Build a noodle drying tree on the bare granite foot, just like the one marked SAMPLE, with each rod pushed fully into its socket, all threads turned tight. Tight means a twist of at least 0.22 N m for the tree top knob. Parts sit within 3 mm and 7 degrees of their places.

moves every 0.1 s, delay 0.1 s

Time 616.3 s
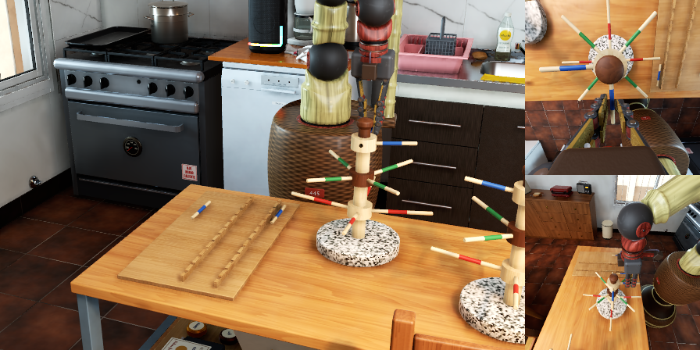C522 R566624633505599513406500535020e556518722

R483487511499500500500
R470498518499500501500
R460513521498500501500
R455525522498500501500
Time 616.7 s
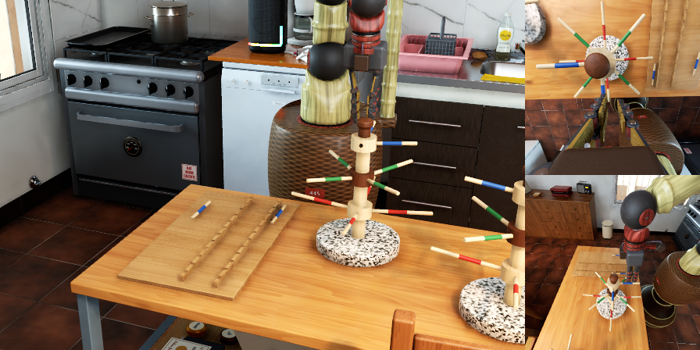C522 R560621636504599511406500535020e554516727

R453529522498500501500
R454530522498500501500
R455530522498500501500
R458533521497500502500
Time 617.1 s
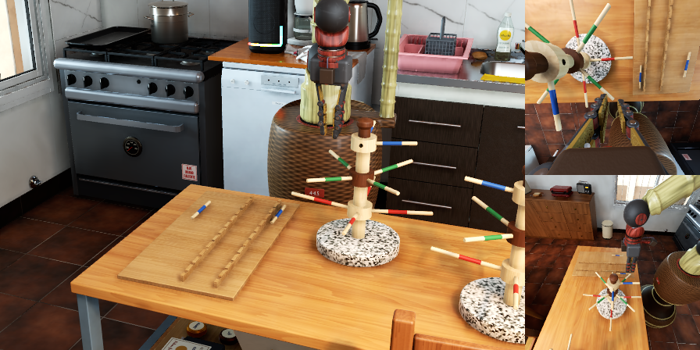C522 R544631644504600509406501535020e549516732

R461538519497499502500
R466543517497499502497
R471548514
R476552511498500502500
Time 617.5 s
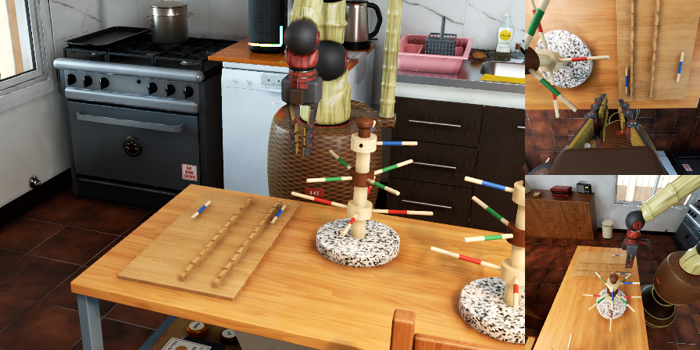C522 R526649653503600505406501534020e544518732

R480554509497500502500
R484553508
R487549507497500501500
R491539505
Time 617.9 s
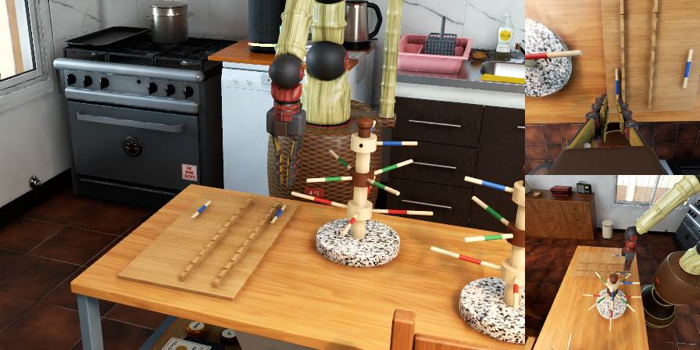C522 R517671657501600503406500534017e539525723

R496525503
R499512500
R501506501
R501503501
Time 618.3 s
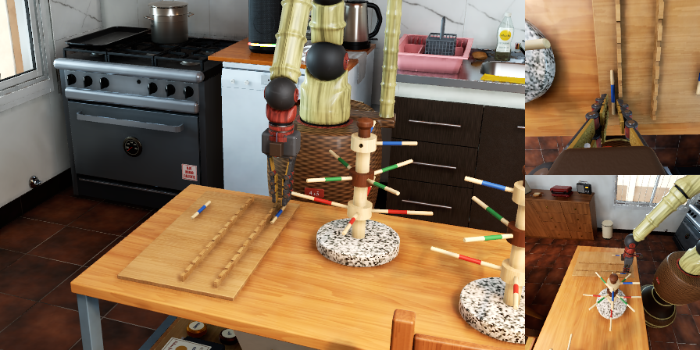C522 R515683658501600501406500534017e535530717

hold
hold
hold
hold
R502502499499500501500
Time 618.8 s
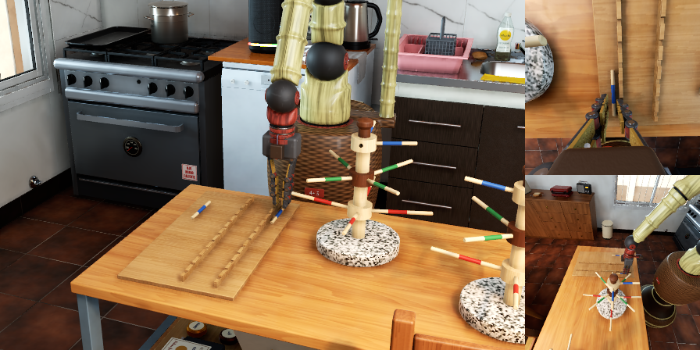C522 R515684658501600501406500534017e535531716

R505506498
R505508499
R502508499
R500507501499500500500
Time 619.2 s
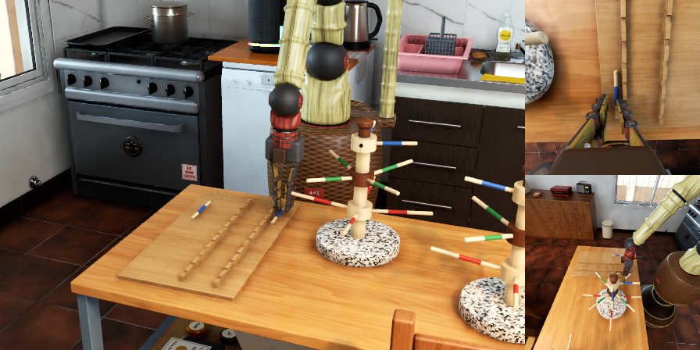C522 R516687657499600500406499534017e536532715

R500506502
R502503501
R504501500
R506501499
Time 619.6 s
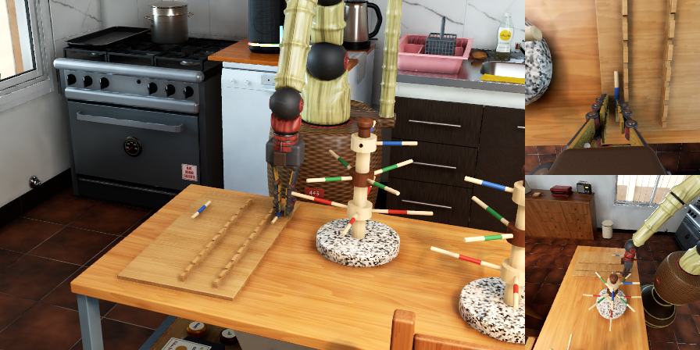C522 R517689657499600499406500534017e536533713

R507501499
R507501499
R505501499
R503499500
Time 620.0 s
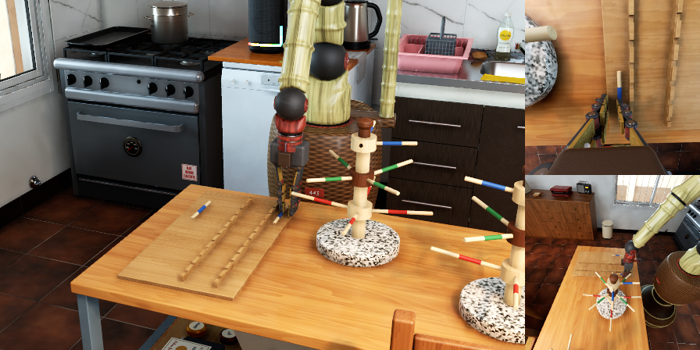C522 R519689656499600499406499534017e537533713

R500495501
R496493503
R493491504
R491493505
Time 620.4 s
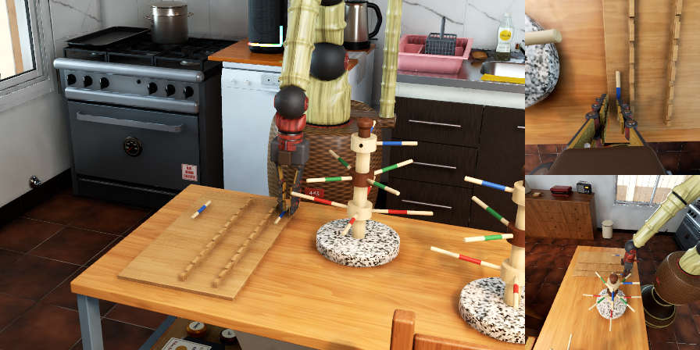C522 R519688656499600499406500534017e537532714

R491495504
R494497503
hold
hold
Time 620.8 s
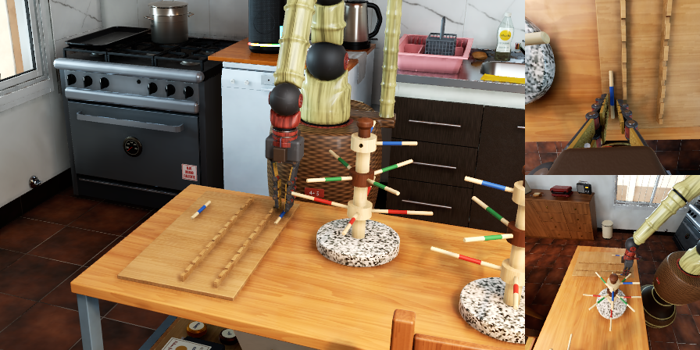C522 R516686657500600499406500534017e536531715

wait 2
R500502501500501500500
R501505500
R501508501
R501509501
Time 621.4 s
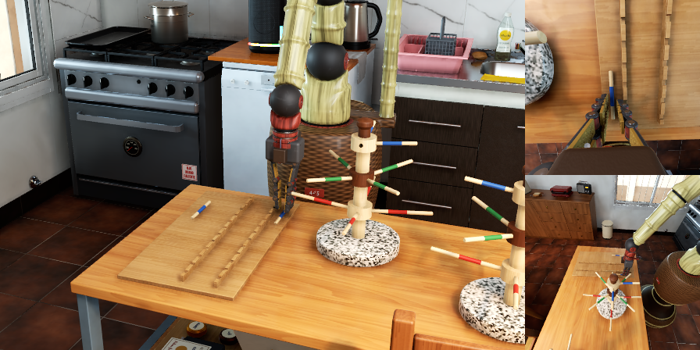C522 R517688657500600499406500535017e536532714

R500509502
R500507501
R499503500
hold
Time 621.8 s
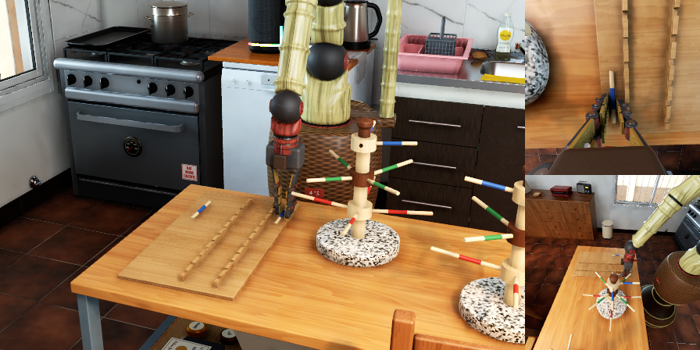C522 R517691657500600500406500535017e535534712

R499502501500500500492
R499502501500500500492
R499502501500500500492
hold
